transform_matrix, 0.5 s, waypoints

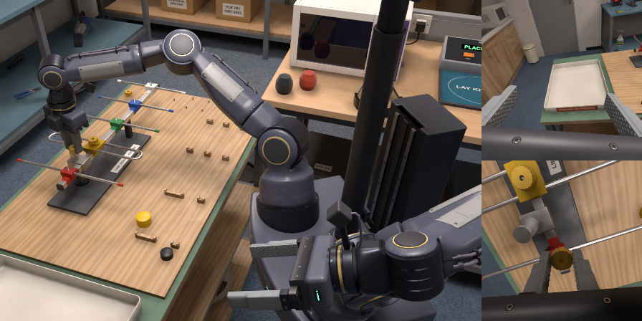R 566 -451 196, 0 0 -100, -65 76 0, 27. L 295 255 422, 84 -44 -31, -52 -81 -27, 110. Base. Camera 435 667 972, -23 -75 -62, -96 28 1
right matrix: -0.759 -0.651 -0.004 0.566 -0.651 0.759 0.002 -0.451 0.002 0.004 -1.000 0.196; gripper: 0.027
left matrix: 0.134 -0.520 0.843 0.295 -0.386 -0.811 -0.439 0.255 0.913 -0.266 -0.310 0.422; gripper: 0.110
base: 0.000 0.000 0.000

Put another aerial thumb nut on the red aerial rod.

right matrix: -0.703 -0.711 -0.005 0.598 -0.711 0.703 -0.002 -0.438 0.005 0.002 -1.000 0.196; gripper: 0.000
left matrix: 0.134 -0.520 0.843 0.295 -0.385 -0.811 -0.440 0.255 0.913 -0.266 -0.309 0.421
